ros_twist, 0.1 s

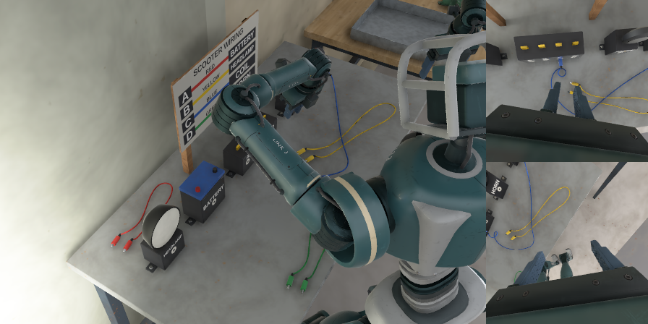R 371 -308 319, 21 -4 -98, -19 -98 0, 88. L 514 56 202, 31 6 -95, 24 -97 1, 25. Base. Camera -382 638 1133, 61 -29 -73, -43 -90 0

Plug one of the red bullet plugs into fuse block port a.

right_twist: {linear: {x: 0.000, y: 0.000, z: 0.000}, angular: {x: 0.00, y: 0.00, z: 0.00}}
right_gripper: {position: 0.088}
left_twist: {linear: {x: -0.051, y: 0.216, z: 0.022}, angular: {x: 0.00, y: 0.01, z: 0.72}}
left_gripper: {position: 0.025}
cmd_vel: {linear: {x: 0.000, y: 0.000}, angular: {z: 0.00}}
